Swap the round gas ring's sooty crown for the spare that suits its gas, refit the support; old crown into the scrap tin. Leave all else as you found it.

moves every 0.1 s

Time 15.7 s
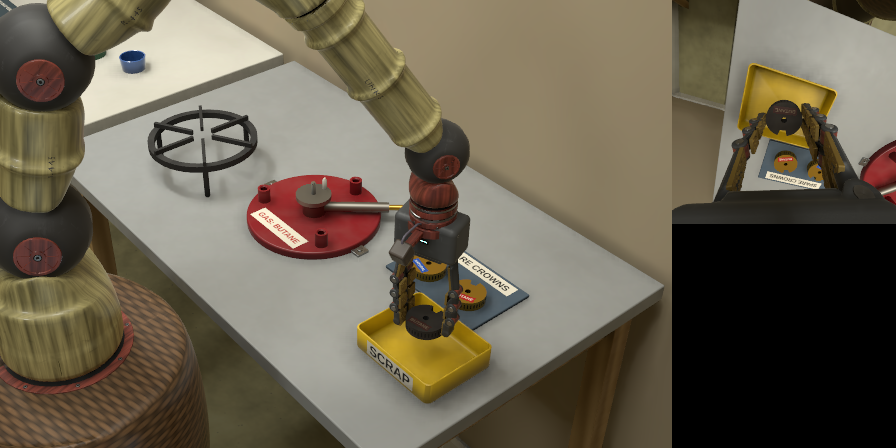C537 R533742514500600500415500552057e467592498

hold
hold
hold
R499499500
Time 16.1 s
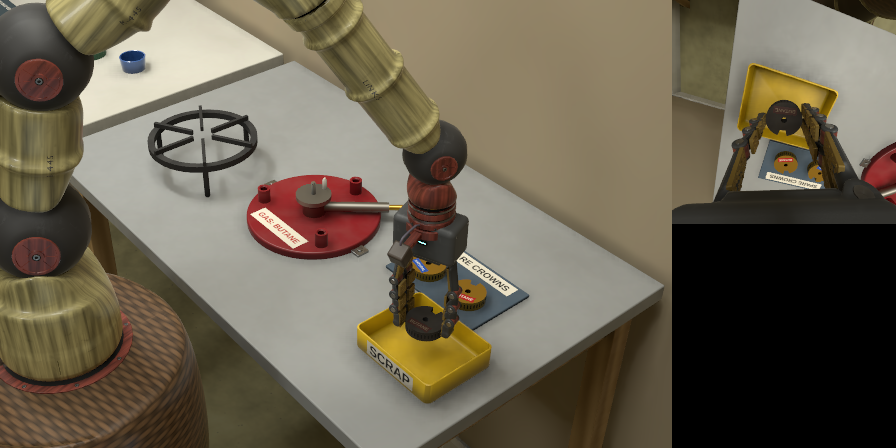C537 R533742513500600500415500552057e467592498

R498499501
hold
R498499501
hold
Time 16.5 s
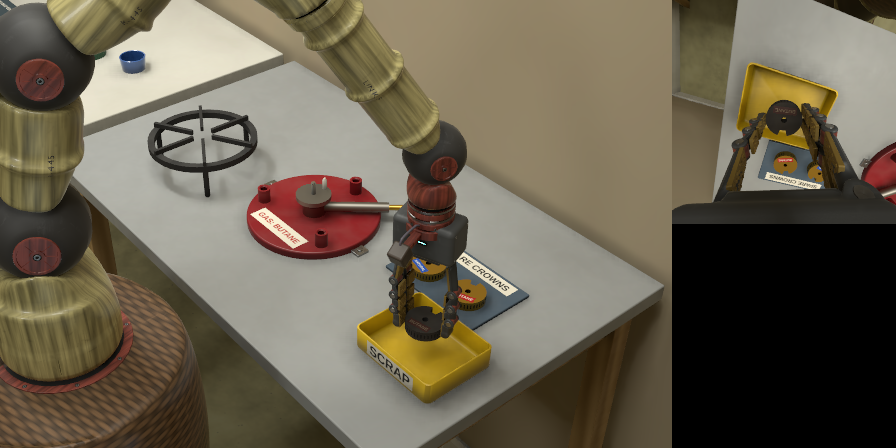C537 R533742514500600500415500552057e467592498

hold
hold
R498510499
R498522498499500500500
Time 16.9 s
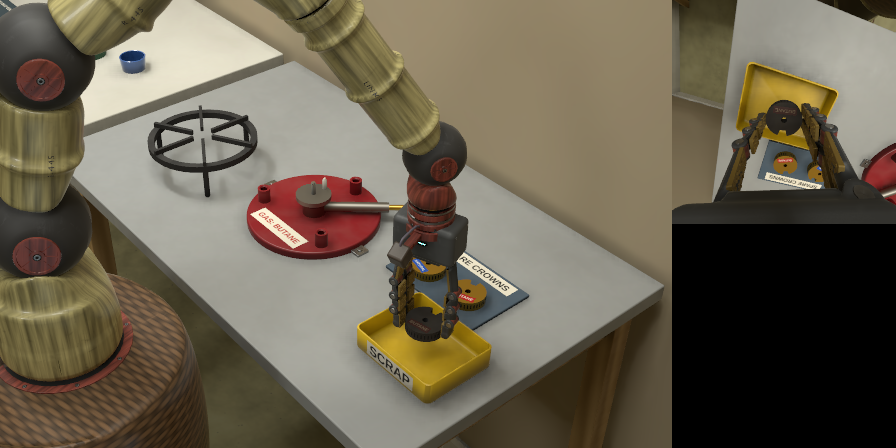C537 R533743514500600500415500552057e468593498

R498528498
R499523499
R498516500
R497510499
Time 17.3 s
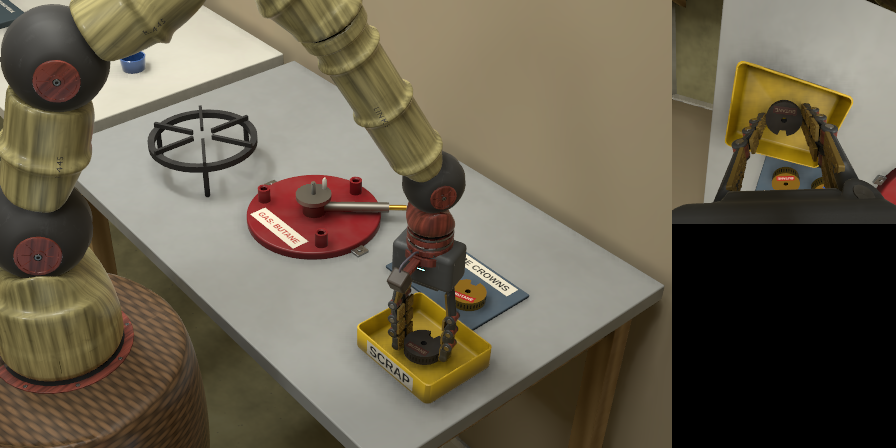C537 R533754513500600499415500552057e474599500

R498503500
hold
hold
R499501500500500500521
hold
